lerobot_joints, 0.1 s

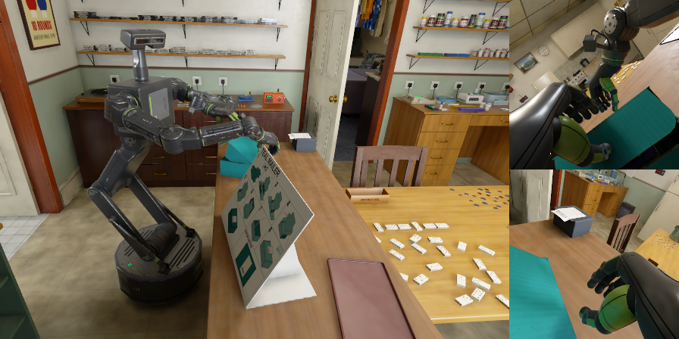R joints 76 18 -65 55 97 -57 -14, 637 -9 987, -12 35 -93, 70 69 17, 29, tips 15 24 124, 21 68 125, 4 68 125, -13 66 122, -28 68 109. L joints 72 23 -75 130 10 -99 76, 471 4 1053, 53 -8 -84, -83 13 -54, 47, tips 16 -16 125, 21 -78 125, 4 -77 125, -13 -78 122, -27 -81 109. Torso joints 414. Base. Camera 927 -1284 1538, -23 87 -44, 96 27 3
{"right_j1.pos": 76.4, "right_j2.pos": 18.2, "right_j3.pos": -65.1, "right_j4.pos": 55.5, "right_j5.pos": 96.9, "right_j6.pos": -57.0, "right_j7.pos": -13.6, "right_grip.pos": 30, "right_thumb_x.pos": 15.4, "right_thumb_y.pos": 24.3, "right_thumb_z.pos": 124.2, "right_index_x.pos": 21.2, "right_index_y.pos": 68.4, "right_index_z.pos": 125.2, "right_middle_x.pos": 4.4, "right_middle_y.pos": 67.9, "right_middle_z.pos": 125.3, "right_ring_x.pos": -12.8, "right_ring_y.pos": 66.0, "right_ring_z.pos": 122.1, "right_little_x.pos": -27.8, "right_little_y.pos": 68.0, "right_little_z.pos": 109.0, "left_j1.pos": 72.1, "left_j2.pos": 23.4, "left_j3.pos": -75.4, "left_j4.pos": 130.1, "left_j5.pos": 10.4, "left_j6.pos": -99.5, "left_j7.pos": 76.3, "left_grip.pos": 49, "left_thumb_x.pos": 15.5, "left_thumb_y.pos": -15.9, "left_thumb_z.pos": 125.0, "left_index_x.pos": 20.8, "left_index_y.pos": -77.7, "left_index_z.pos": 125.4, "left_middle_x.pos": 3.7, "left_middle_y.pos": -77.5, "left_middle_z.pos": 125.3, "left_ring_x.pos": -12.8, "left_ring_y.pos": -78.5, "left_ring_z.pos": 121.6, "left_little_x.pos": -27.4, "left_little_y.pos": -80.7, "left_little_z.pos": 109.4, "t1.pos": 413.9, "forward.pos": 0.0, "left.pos": 0.0, "turn_left.pos": 0.0}

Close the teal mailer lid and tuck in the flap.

{"right_j1.pos": 72.7, "right_j2.pos": 16.2, "right_j3.pos": -65.3, "right_j4.pos": 54.5, "right_j5.pos": 95.1, "right_j6.pos": -53.4, "right_j7.pos": -15.0, "right_grip.pos": 25, "right_thumb_x.pos": 15.4, "right_thumb_y.pos": 27.3, "right_thumb_z.pos": 124.2, "right_index_x.pos": 21.2, "right_index_y.pos": 65.6, "right_index_z.pos": 125.2, "right_middle_x.pos": 4.4, "right_middle_y.pos": 66.9, "right_middle_z.pos": 125.3, "right_ring_x.pos": -12.8, "right_ring_y.pos": 65.2, "right_ring_z.pos": 122.1, "right_little_x.pos": -27.8, "right_little_y.pos": 67.3, "right_little_z.pos": 109.0, "left_j1.pos": 72.0, "left_j2.pos": 23.5, "left_j3.pos": -75.6, "left_j4.pos": 130.0, "left_j5.pos": 10.2, "left_j6.pos": -99.3, "left_j7.pos": 76.3, "left_grip.pos": 50, "left_thumb_x.pos": 14.6, "left_thumb_y.pos": -14.6, "left_thumb_z.pos": 125.2, "left_index_x.pos": 20.8, "left_index_y.pos": -77.4, "left_index_z.pos": 125.4, "left_middle_x.pos": 3.7, "left_middle_y.pos": -78.0, "left_middle_z.pos": 125.3, "left_ring_x.pos": -12.8, "left_ring_y.pos": -78.3, "left_ring_z.pos": 121.6, "left_little_x.pos": -27.5, "left_little_y.pos": -81.0, "left_little_z.pos": 109.4, "t1.pos": 413.9, "forward.pos": 0.1, "left.pos": 0.0, "turn_left.pos": 0.0}
